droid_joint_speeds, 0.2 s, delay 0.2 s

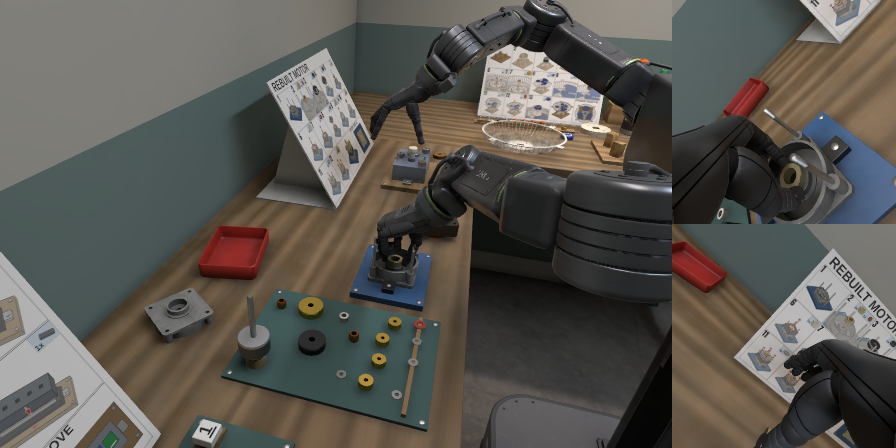R joints 119 39 -110 107 75 -68 72, 554 -122 161, 0 0 -100, 100 0 0, 81, tips 13 -10 103, 18 89 104, 3 90 105, -11 90 102, -24 88 86. L joints 106 48 -115 123 53 -64 83, 502 143 42, 1 0 -100, -100 7 -1, 12, tips 12 -22 104, 13 -56 105, 6 -37 54, -8 -35 48, -18 -35 44. Torso joints 641. Base. Camera 433 777 482, 23 -83 -51, -96 -28 2

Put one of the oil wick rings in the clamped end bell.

[0.00, 0.00, 0.00, 0.00, 0.00, 0.00, 0.00, 0.00, 0.000, 0.000, 0.000, 0.000, 0.000, 0.000, 0.000, 0.000, 0.000, 0.000, 0.000, 0.000, 0.000, 0.000, 0.000, 0.00, 0.00, 0.00, 0.00, 0.00, 0.00, 0.00, 0.80, -0.001, 0.010, 0.001, -0.001, -0.012, 0.002, 0.000, 0.000, 0.000, 0.000, 0.000, 0.000, 0.000, 0.000, 0.000, 0.000, 0.000, 0.000, 0.00]
